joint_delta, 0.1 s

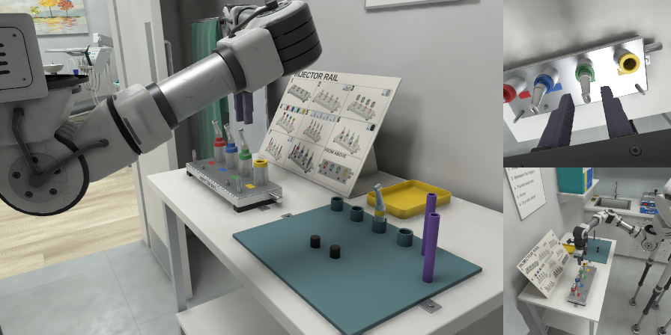R joints 23 112 -85 91 -69 94 79, 718 227 177, 1 0 -100, -16 -99 0, 32. Torso joints 611. Base. Camera 155 -544 370, 57 76 -32, 79 -61 -5

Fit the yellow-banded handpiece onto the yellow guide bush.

R546508519512510513474500 B500500500
